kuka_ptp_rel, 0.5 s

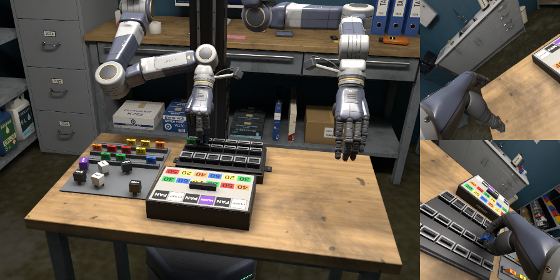R joints -3 55 -85 103 16 -105 91, 377 84 976, 4 0 -100, 100 1 4, 3, tips 15 37 124, 24 55 126, 7 56 125, -10 42 56, -22 42 51. L joints 76 91 -91 79 88 -52 5, 548 455 1071, 0 -1 -100, -100 -1 0, 96, tips 15 12 123, 21 -106 124, 4 -106 125, -13 -107 122, -28 -104 102. Torso joints 664. Base. Camera 1526 317 1566, -87 -16 -46, -19 98 0

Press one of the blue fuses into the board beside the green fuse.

R: PTP_REL {A1 0.17, A2 -0.47, A3 -0.53, A4 -0.38, A5 -0.50, A6 0.61, A7 0.15}
R: GRIP(0.0)
L: PTP_REL {A1 0.00, A2 -0.02, A3 0.01, A4 -0.05, A5 0.03, A6 0.00, A7 -0.06}
